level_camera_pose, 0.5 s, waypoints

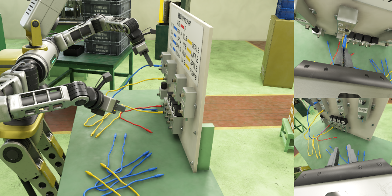R -87 471 1006, 53 51 67, 79 0 -62, 26. L 32 444 1464, 48 88 5, 9 0 -100, 4. Base. Camera 758, 1 39 92, 100 -3 0
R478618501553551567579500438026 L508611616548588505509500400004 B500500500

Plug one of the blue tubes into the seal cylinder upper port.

L510611617548588504508500400000
